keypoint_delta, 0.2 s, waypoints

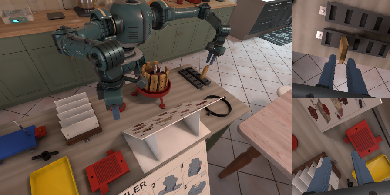R -81 390 314, 0 100 0, 21 0 -98, 36. L 461 515 870, -1 100 0, -51 -1 86, 20. Base. Camera 677, 4 71 70, 100 -6 0

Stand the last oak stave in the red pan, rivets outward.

R500500500 L498514501501500500502499500 B500500500
